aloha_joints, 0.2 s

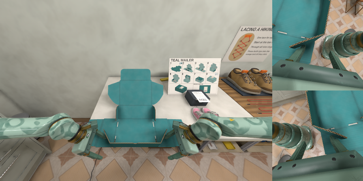R joints 94 60 -120 126 -105 42 -41, 351 -156 897, 1 53 -85, 100 0 1, 80. L joints 95 61 -120 125 -103 42 -44, 352 163 896, 0 -53 -85, -100 -1 0, 80. Torso joints 345. Base. Head 0 38. Camera 150 0 1394, 79 0 -62, 0 -100 0
[1.650, 1.069, -2.097, 2.183, -1.791, 0.731, -0.768, 0.73, 1.649, 1.050, -2.094, 2.200, -1.840, 0.731, -0.715, 0.73, 0.345, 0.000, 0.000, 0.000, -0.002, 0.662]

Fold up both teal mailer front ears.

[1.622, 0.942, -2.057, 2.165, -1.878, 0.720, -0.594, 0.73, 1.624, 0.920, -2.055, 2.177, -1.925, 0.723, -0.544, 0.73, 0.345, 0.000, 0.000, 0.000, 0.000, 0.664]
